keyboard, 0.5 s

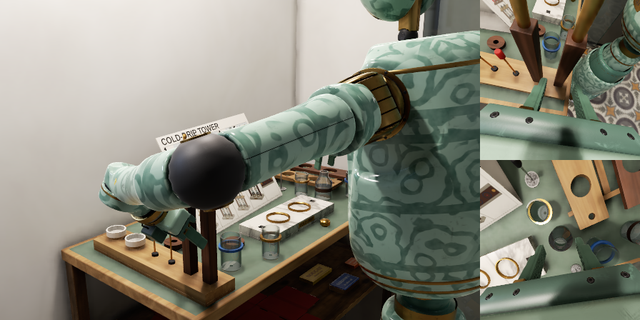R 263 446 1505, -11 98 14, 77 0 64, 54. L -105 418 901, 45 71 54, 76 1 -65, 46. Base. Camera 564, 0 27 96, 100 2 0

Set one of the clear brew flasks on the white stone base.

R> a1 f24
